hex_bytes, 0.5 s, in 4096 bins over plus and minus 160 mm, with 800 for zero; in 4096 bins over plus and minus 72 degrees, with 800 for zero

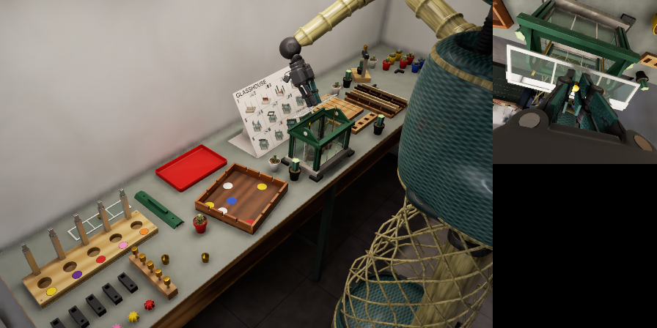R 270 874 1521, 42 81 -40, 69 -1 72, 11. Base. Camera 1134, 0 62 79, 100 0 0

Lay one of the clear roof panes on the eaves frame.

8B27D59288027FA7FEFEE800800800
